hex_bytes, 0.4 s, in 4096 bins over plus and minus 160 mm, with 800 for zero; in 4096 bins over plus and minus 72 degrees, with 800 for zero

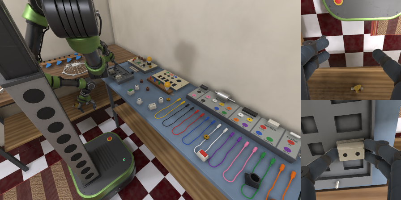R -333 571 1053, -2 100 -1, -78 -2 -63, 38, tips 0 -27 145, 12 28 147, -12 28 146. L -506 788 801, 0 100 0, -84 0 -54, 69, tips 0 44 145, 12 -42 147, -12 -42 147. Base. Camera 1413, 0 65 76, 100 0 0

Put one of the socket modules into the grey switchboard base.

8008008008008008007AB80072D8018008D38008008CA801800800800800800800718800800800800800800800800800800800800
